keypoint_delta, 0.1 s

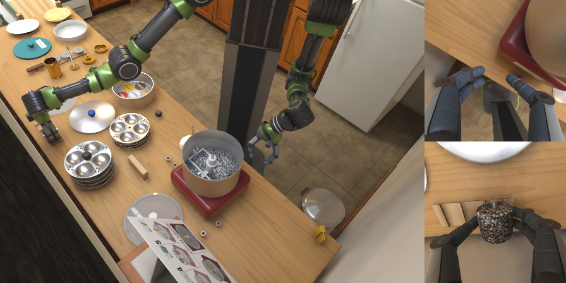R -634 1019 806, 0 100 0, 69 0 -72, 51, tips 0 -34 144, 12 34 147, -12 34 146. L 233 930 644, -17 94 -30, -94 -6 35, 36, tips 0 27 146, 12 -26 146, -12 -26 147. Base. Camera 1064, 4 79 61, 100 -5 0

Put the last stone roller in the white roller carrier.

R503455507510500490489500511t500534487i500471492m500471492 L500500500496500502505500499t500500500i500500500 B500500500
